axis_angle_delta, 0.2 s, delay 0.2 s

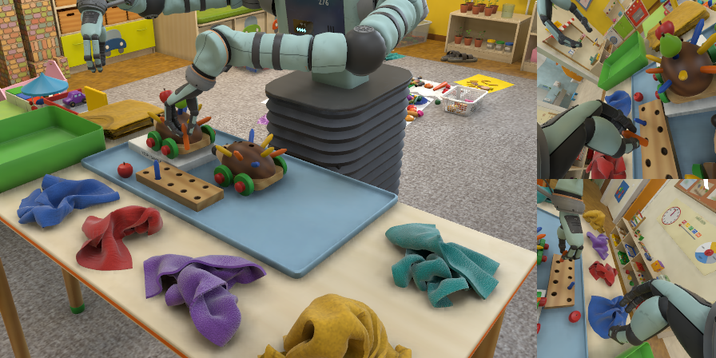R 639 -216 266, -1 1 -100, 77 64 0, 32, tips 13 17 105, 20 61 105, 5 62 106. L 586 0 145, 2 11 -99, -57 82 8, 5, tips 13 -31 104, 20 -49 105, 5 -48 105. Base. Camera 1284 852 609, -66 -58 -47, -65 76 -1

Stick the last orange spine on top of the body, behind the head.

right position: 0.0 0.0 0.0; rotation: 0.55 -0.81 -0.22 0.1; gripper: 3.2; thumb: 0.0 0.0 0.0; index: 0.0 -0.1 0.0; middle: 0.0 0.0 0.0
left position: -9.4 2.3 2.4; rotation: 0.83 -0.04 0.56 15.6; gripper: 0.0; thumb: 0.0 -0.5 -0.1; index: 0.0 0.2 -0.1; middle: 0.0 0.2 -0.2
base: 0.0 0.0 0.0
